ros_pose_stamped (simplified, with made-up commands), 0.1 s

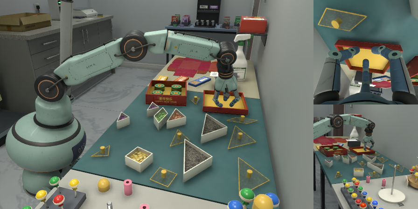R 685 132 65, 15 29 -95, -84 54 3, 34, tips 0 -25 147, 21 12 146, -21 12 146. Base. Camera 492 -881 537, -10 89 -44, 99 12 0
pose: {position: {x: 0.6852, y: 0.1315, z: 0.0646}, orientation: {x: -0.471, y: 0.867, z: 0.090, w: 0.138}}
gripper: {position: 0.0338}
thumb: {thumb_x: 0.0000, thumb_y: -0.0253, thumb_z: 0.1466}
index: {index_x: 0.0213, index_y: 0.0124, index_z: 0.1463}
middle: {middle_x: -0.0214, middle_y: 0.0125, middle_z: 0.1463}
base: {forward: 0.0000, left: 0.0000, turn_left: 0.000}

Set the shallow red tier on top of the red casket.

pose: {position: {x: 0.6863, y: 0.1316, z: 0.0626}, orientation: {x: -0.471, y: 0.866, z: 0.088, w: 0.142}}
gripper: {position: 0.0346}
thumb: {thumb_x: 0.0000, thumb_y: -0.0260, thumb_z: 0.1462}
index: {index_x: 0.0217, index_y: 0.0125, index_z: 0.1464}
middle: {middle_x: -0.0216, middle_y: 0.0127, middle_z: 0.1464}
